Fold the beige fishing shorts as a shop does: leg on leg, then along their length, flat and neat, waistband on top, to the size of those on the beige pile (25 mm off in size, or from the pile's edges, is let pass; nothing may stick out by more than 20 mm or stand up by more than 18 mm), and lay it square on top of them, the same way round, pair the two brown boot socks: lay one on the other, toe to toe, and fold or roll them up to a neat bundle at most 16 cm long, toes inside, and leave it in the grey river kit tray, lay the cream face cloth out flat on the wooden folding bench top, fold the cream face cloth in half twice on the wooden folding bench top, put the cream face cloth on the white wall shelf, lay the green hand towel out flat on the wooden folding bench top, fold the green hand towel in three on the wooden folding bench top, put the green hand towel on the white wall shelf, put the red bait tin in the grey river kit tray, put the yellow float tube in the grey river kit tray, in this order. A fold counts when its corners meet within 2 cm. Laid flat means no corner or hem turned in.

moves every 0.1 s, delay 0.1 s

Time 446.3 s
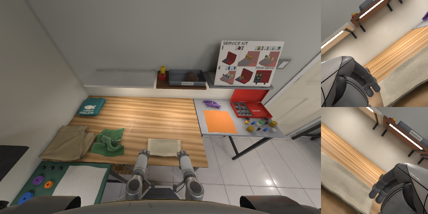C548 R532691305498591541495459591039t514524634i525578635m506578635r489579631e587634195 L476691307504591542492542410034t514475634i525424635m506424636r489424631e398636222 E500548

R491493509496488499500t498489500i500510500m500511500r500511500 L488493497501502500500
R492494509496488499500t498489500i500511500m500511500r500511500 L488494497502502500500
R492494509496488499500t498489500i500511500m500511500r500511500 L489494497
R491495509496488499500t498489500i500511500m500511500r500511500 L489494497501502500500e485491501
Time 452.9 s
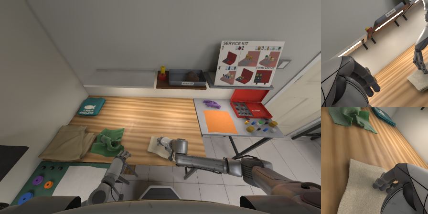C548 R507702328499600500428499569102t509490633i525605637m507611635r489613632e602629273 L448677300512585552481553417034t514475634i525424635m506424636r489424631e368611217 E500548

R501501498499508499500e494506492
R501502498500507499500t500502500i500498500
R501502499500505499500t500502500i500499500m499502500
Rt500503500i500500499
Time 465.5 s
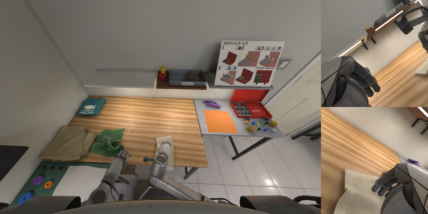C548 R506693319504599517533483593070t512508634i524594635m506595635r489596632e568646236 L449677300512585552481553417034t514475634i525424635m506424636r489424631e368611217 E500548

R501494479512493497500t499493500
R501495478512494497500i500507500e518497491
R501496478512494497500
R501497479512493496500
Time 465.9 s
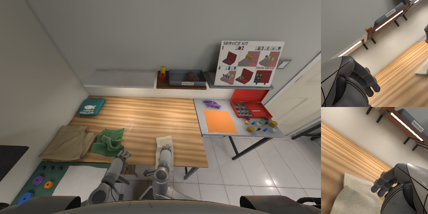C548 R506690311507594534523465591068t512510634i525593636m506594635r489594632e575645231 L449677301512585552481553417034t514475634i525424635m506424636r489424631e368611217 E500548

R500499479512493497500
R500502480512494498500
R500504481511496499500
R500507482510497499500
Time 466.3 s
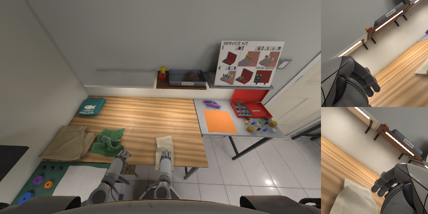C548 R506689303507586551513449585069t512508634i525594636m506594635r489594632e581644228 L448677301512585552481553417034t514475634i525424635m506424636r489424631e368611217 E500548

R500510482510497499500
R500514482511496499500
R500516482511496499500
R499518483510497499500
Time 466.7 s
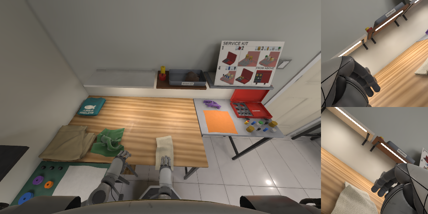C548 R506693296506576564508436576069t512508634i525594636m506594635r489594632e581644227 L448677301512585552481553417034t514475634i525424635m506424636r489424631e368611217 E500548

R499519483509497499500
R500517486508497499500
R500513490506498500500
R501507495
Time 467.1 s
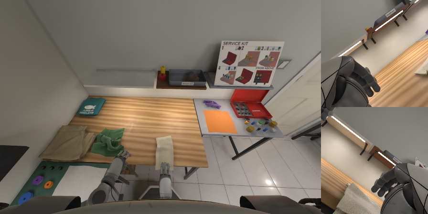C548 R505700290504566575503425566069t512508634i525594636m506594635r489594632e578644227 L448677301512585552481553417034t514475634i525424635m506424636r489424631e368611217 E500548

R501502498500500500500
hold
hold
hold
R501500500
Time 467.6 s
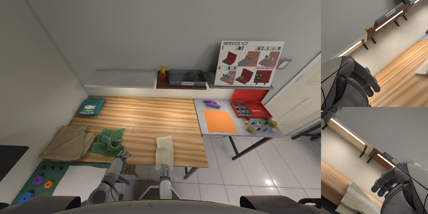C548 R505702288503564577503423564069t512508634i525594636m506594635r489594632e576645227 L448677301512585552481553417034t514475634i525424635m506424636r489424631e368611217 E500548

hold
R502500500
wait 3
R501502500502500500500
R501505501504500500500
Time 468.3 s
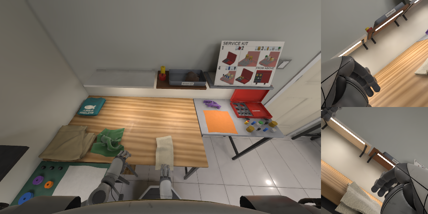C548 R505702289503564577503423564069t512508634i525594636m506594635r489594632e576645227 L448677301512585552481553417034t514475634i525424635m506424636r489424631e368611217 E500548

R501508503506500500500
R502509504507500500500
R502509504507500500500
R501507505507500500500
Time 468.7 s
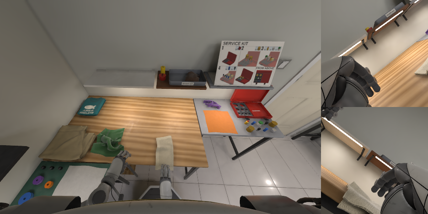C548 R505705290503558582503418558069t512508634i525594636m506594635r489594632e572646229 L448677301512585552481553417034t514475634i525424635m506424636r489424631e368611217 E500548

R501504506506500499500
R502502506504500499500
R502501508
R502500511
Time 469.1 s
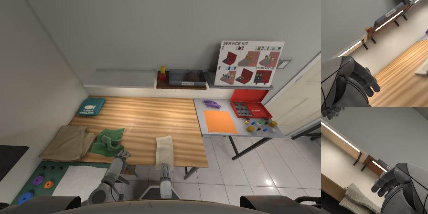C548 R506707292504550587502413550069t512508634i525594636m506594635r489594632e567646232 L448677301512585552481553417034t514475634i525424635m506424636r489424631e368611217 E500548

R502499512
R502499511
R501500509
R501500507
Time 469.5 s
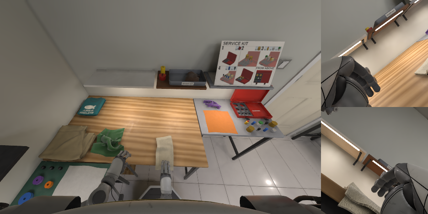C548 R506707297504550586502413550069t512508634i525594636m506594635r489594632e567646234 L449677301512585552481553417034t514475634i525424635m506424636r489424631e368611217 E500548

R501498504
R501496501
R501492500
R501489499
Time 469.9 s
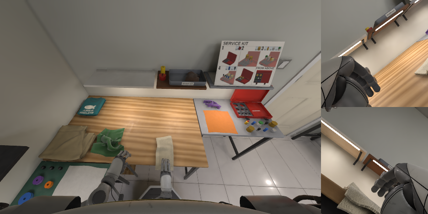C548 R506706300504550586502413550069t512508634i525594636m506594635r489594632e567646235 L448677301512585552481553417034t514475634i525424635m506424636r489424631e368611217 E500548

R501489499
R501490499
R501490498
R501490498
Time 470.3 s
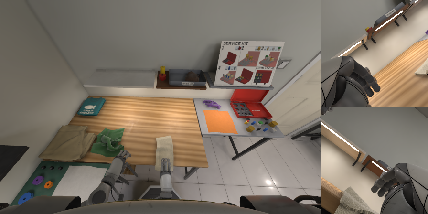C548 R506702300504550586502414550069t512508634i525594636m506594635r489594632e571646235 L448677301512585552481553417034t514475634i525424635m506424636r489424631e368611217 E500548

R501492498
R501495498
hold
hold
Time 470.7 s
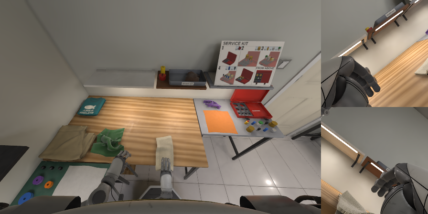C548 R506699299504550586502414550069t512508634i525594636m506594635r489594632e573646234 L448677301512585552481553417034t514475634i525424635m506424636r489424631e368611217 E500548

hold
R501500499t501504500i500497500m500497500r500497500
R501501498t501505500i500495500m500495500r500496500
R501502498t501505500m500495500r500496500
R501502498t501505500i500495500m500495500r500495500
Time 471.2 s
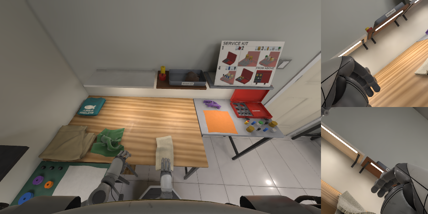C548 R506699298504550586502413550062t512512634i525590636m506590635r489591632e573646234 L448677301512585552481553417034t514475634i525424635m506424636r489424631e368611217 E500548

R501502498i500495500m500495500r500495500
R501502497t501504500i500495500m500495500r500495500
R501502497t501504500i500495500m500495500r500495500
R501502498i500495500m500495500r500495500
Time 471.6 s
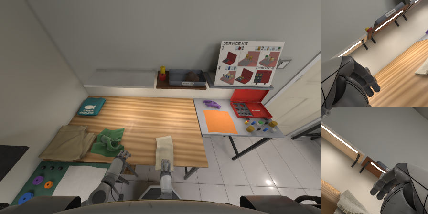C548 R506700298504550586502413550053t513516634i525585636m506585635r489586632e572646234 L448677301512585552481553417034t514475634i525424635m506424636r489424631e368611217 E500548

R501502498t501504500i500495500m500495500r500494500
R501502498t501504500i500495500m500495500r500494500
R501503498i500495500m500495500r500494500
R501503498t501504500i500495500m500495500r500494500
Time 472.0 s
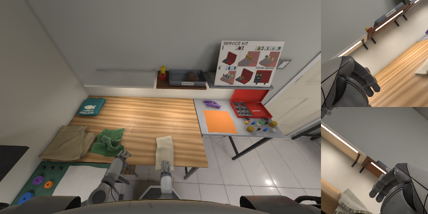C548 R506701297504550587502413550042t514521634i525579636m506579635r489579632e572646234 L448677301512585552481553417034t514475634i525424635m506424636r489424631e368611217 E500548

R501502497t501504500i500494500m500495500r500494500
R501502497i500495500m500495500r500494500
R501502498t501504500i500494500m500495500r500494500
R501502498t501504500i500494500m500495500r500494500
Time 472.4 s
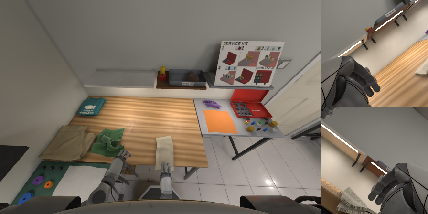C548 R506702296504550587502413550031t514525634i525572636m506572635r489571632e571646233 L448677301512585552481553417034t514475634i525424635m506424636r489424631e368611217 E500548

R501502498t501504500i500494500m500495500r500494500
R501502498t501504500i500494500m500495500r500494500
R501502498t501504500i500494500m500495500r500494499
R501502498t501504501i500494500m500495500r500494499
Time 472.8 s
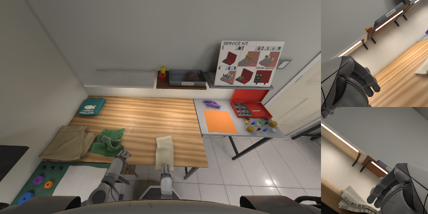C548 R507704296504550586502413550018t515530634i525563636m506565635r489563632e570646233 L448677301512585552481553417034t514475634i525424635m506424636r489424631e368611217 E500548

R501502498t501504501i500494500m500495500r500494500
R501502498t501505500i500494500m500495500
R501502498t501507500i500493499m500495500r500495500
R501502498t501507500i500493498m500494500r500495500
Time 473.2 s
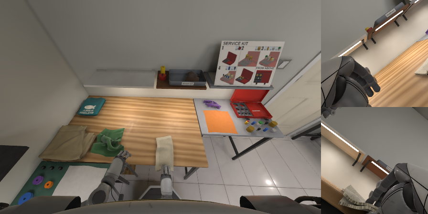C548 R506704295504550587502413550009t516534635i525558637m506560636r489557632e569646233 L448677301512585552481553417034t514475634i525424635m506424636r489424631e368611217 E500548

Rt501508499i500495498m500494499
R502501499t501505499i499497499m500493499
Rt502514496i498492497m500495497
Rt504531488i495483493m499491494
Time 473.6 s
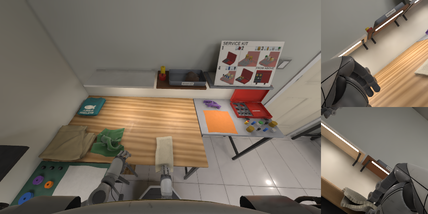C548 R507705295504550587502413550005t516536636i526556636m507557637r489552632e569646233 L448677301512585552481553417034t514475634i525424635m506424636r489424631e368611217 E500548

Rt506545478i493475488m499487492
Rt507547474i493473486m499485491
Rt507546475
Rt506545475
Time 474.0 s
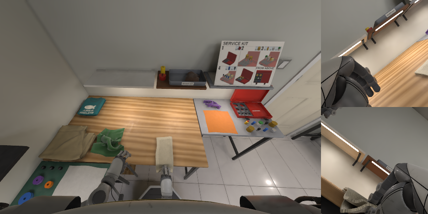C548 R507705295504550587502413550000t517540635i525555636m507557636r489552632e569646232 L448677301512585552481553417034t514475634i525424635m506424636r489424631e368611217 E500548

Rt506545475m501485492
Rt506545475
R501499501t506545475
R501496502499500501500t506545475
R501492503498500501500t506545475
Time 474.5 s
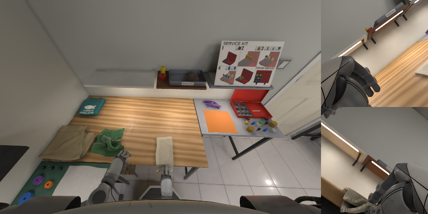C548 R507705295504550586502413550000t517540635i525555636m503556636r489551631e569646232 L449677301512585552481553417034t514475634i525424635m506424636r489424631e368611217 E500548

R501488504496500500500t506545475
R501484505495500500500t506545475e517498503
R502482505495500500500t506545475
R501482505496500501500t506545475
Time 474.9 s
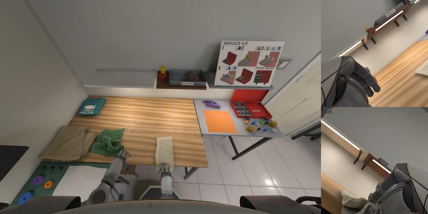C548 R507701296504555583502416555000t517540635i525555636m503556635r489551631e575645233 L449677301512585552481553417034t514475634i525424635m506424636r489424631e368611217 E500548

R501482505496500501500t506545475
R502482505495500500500t506545475
R502481505495500500500t506545475
R502482505496500500500t506545475
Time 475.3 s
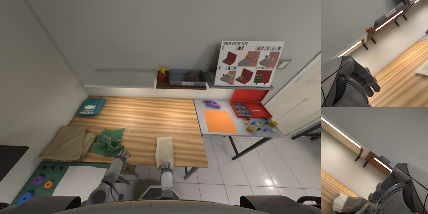C548 R507692299504562578503422562000t517540635i525555636m503555635r489551631e583644232 L448677301512585552481553417034t514475634i525424635m506424636r489424631e368611217 E500548

R501482505497500501500t506545475
R502482505497500501500t506545475
R503482505497500500500t506545475
R503482504497500500500t506545475
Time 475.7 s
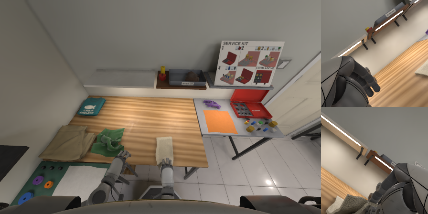C548 R507686301503566575503425566000t517540635i525555636m503555635r489551631e586643232 L448677301512585552481553417034t514475634i525424635m506424636r489424631e368611217 E500548

R503482504497500501500t506545475
R503482504497500501500t506545475
R503482504497500500500t506545475e507498503
R503482504497500500500t506545475
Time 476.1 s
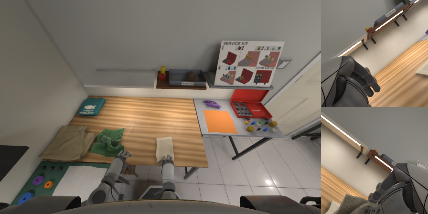C548 R508679303503570571503429570000t517540635i525555636m503555635r489551631e589642231 L448677301512585552481553417034t514475634i525424635m506424636r489424631e368611217 E500548

R503482505498500500500t506545475
R503482504498500500500t506545475
R504482503497500500500t506545475
R503482503497500500500t506545475
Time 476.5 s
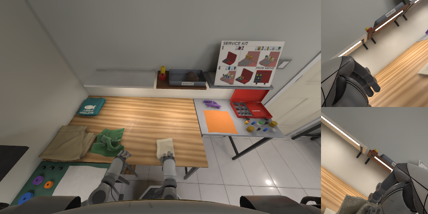C548 R509671305503573568503432573000t517540635i525555636m503555635r489551631e592641232 L448677301512585552481553417034t514475634i525424635m506424636r489424631e368611217 E500548

R503482502497500500500t506545475
R503482502497501501500t506545475
R503482502496501501500t506545475e501500501
R502482502496500500500t506545475
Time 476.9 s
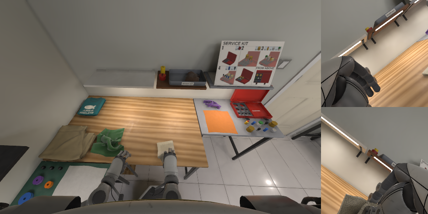C548 R510664306503577564504436577000t517540635i525555636m503555635r489551631e593641231 L448677301512585552481553417034t514475634i525424635m506424636r489424631e368611217 E500548

R503482501496500500500t506545475
R503481501497500500500t506545475
R503481501496500500500t506545475
R503481502496500500500t506545475
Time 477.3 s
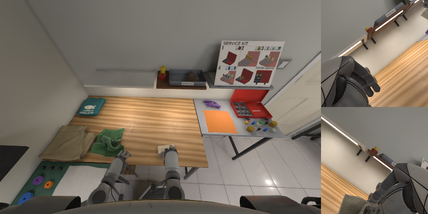C548 R511656306502581559504441580000t517540635i525555636m503555635r489551631e592641231 L448677301512585552481553417034t514475634i525424635m506424636r489424631e368611217 E500548

R503482502496500500500t506545475
R502482501496500500500t506545475e495502504
R502481500496500500500t506545475e494502505
R502481501496500500500t506545475e492503504
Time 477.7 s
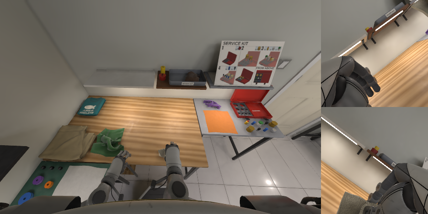C548 R512649307502584554504446584000t517540635i525555636m503555635r489551631e591641232 L448677301512585552481553417034t514475634i525424635m506424636r489424631e368611217 E500548

R503481501496501500500t506545475e491503503
R503482500497501500500t506545475e490503503
R502485500497500500500t506545475
R502489500t506545475
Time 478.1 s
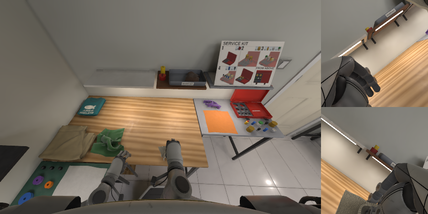C548 R513642307502587549504451587000t517540635i525555636m503555635r489551631e587643233 L448677301512585552481553417034t514475634i525424635m506424636r489424631e368611217 E500548

R502493499499500500500t506545475
R501498499t506545475
Rt506545475
Rt506545475
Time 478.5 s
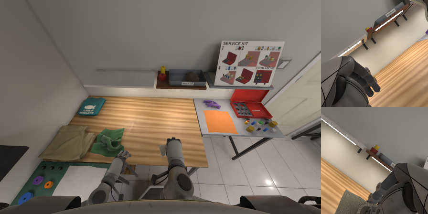C548 R513639308502588547504453588000t517540635i525555636m503555635r489551631e585643234 L448677301512585552481553417034t514475634i525424635m506424636r489424631e368611217 E500548

Rt506545475
Rt506545475
Rt506545475
Rt506545475
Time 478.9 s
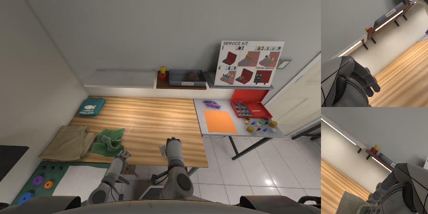C548 R513639308502588547504453588000t517540635i525555636m503555635r489551631e585643234 L448677301512585552481553417034t514475634i525424635m506424636r489424631e368611217 E500548

Rt506545475
Rt506545475
Rt506545475
Rt506545475
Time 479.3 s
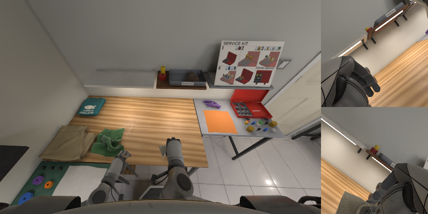C548 R513639308502588547504453588000t517540635i525555636m503555635r489551631e585643234 L448677301512585552481553417034t514475634i525424635m506424636r489424631e368611217 E500548

R501500499t506545475
R501503500t506545475 L501499499500501500500
R502506500499500501500t506545475 L501499499500502500500
R502510502t506545475 L501500499500503500500e495496508
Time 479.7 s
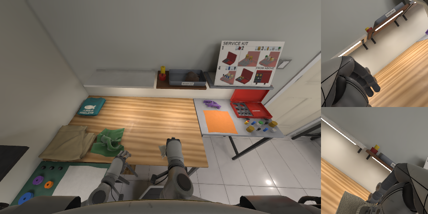C548 R513639308502588547504453588000t517540635i525555636m503555635r489551631e585643234 L448677301512585552481553417034t514475634i525424635m506424636r489424631e368611217 E500548

R501512503499500500500t506545475 L502501499500504500500
R501512505499500500500t506545475 L502501500500505500500
R502510506499500500500t506545475 L501500500500505500500
R502509508499500500500t506545475 L501500499500504500500
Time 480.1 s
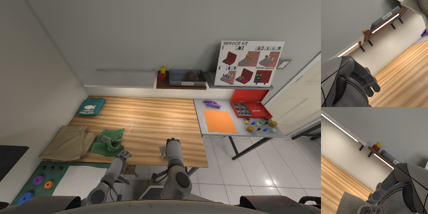C548 R513644309502589546504454589000t517540635i525555636m503555635r489551631e587643234 L449677300515585551476553419034t514475634i525424635m506424636r489424631e366609220 E500548

R502507510498500500500t506545475e503499509 L501500499500504500500
R502507511t506545475e502499511 L501500499500504500500
R502506513499500500500t506545475e502500510 L501500500500504500500
R502506514499500500500t506545475e501500510 L501500500500504500500
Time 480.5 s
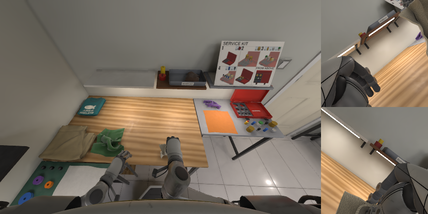C548 R513648314502590544504456590000t517540635i525555636m503555635r489551631e588642237 L449678300518585550471553420034t514475634i525424635m506424636r489424631e364607223 E500548

R502506513t506545475 L502500499500504500500
R502507512499500501500t506545475 L502500498500504500500
R502507511499500501500t506545475 L501499499500504500500
R502508510498500500500t506545475 L501499499500504500500
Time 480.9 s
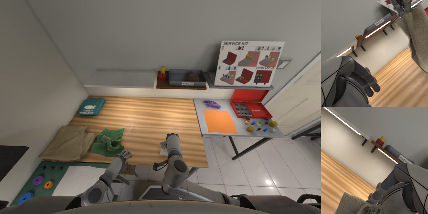C548 R514651320502591542504458590000t517540635i525555636m503555635r489551631e588642240 L450678300521585549467553422034t514475634i525424635m506424636r489424631e363606225 E500548

R502507511t506545475 L501500500500504500500
R502507511499500500500t506545475 L501500499500504500500
R502508510499500500500t506545475 L501500499500504500500
R502508510t506545475 L501500499500503500500
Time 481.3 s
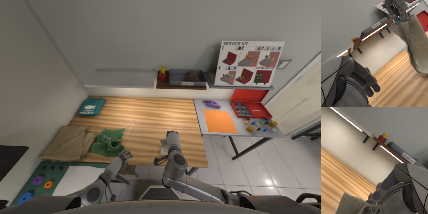C548 R514655325502592540504460591000t517540635i525555636m503555635r489551631e588642243 L450678300524585547462553424034t514475634i525424635m506424636r489424631e361604228 E500548

R502508511499500501500t506545475e503499510 L501500499500503500500
R502508511t506545475 L502500499500504500500
R502509510498500500500t506545475 L502500499500504500500
R502509510t506545475 L501500500500504500500
